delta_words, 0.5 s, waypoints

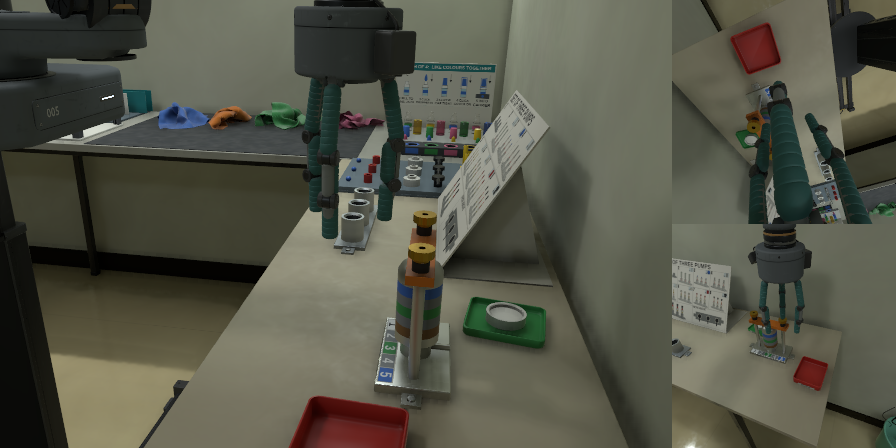R 10 197 556, -1 100 0, -98 -1 -20, 72. Base. Camera 429, 0 36 93, 100 -1 0

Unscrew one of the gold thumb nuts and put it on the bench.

R right 50 away 10 tipnear 1 cw 57 close 29 B500500500
